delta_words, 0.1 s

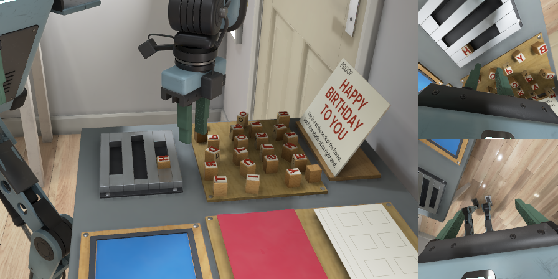R -301 299 564, 0 100 0, -59 0 -81, 110. L -12 432 765, 0 100 0, 59 0 80, 32. Base. Camera 493, 2 51 86, 100 -4 0

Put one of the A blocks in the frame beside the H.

R right 0 L right 27 up 2 away 14 ccw 25 B500500500
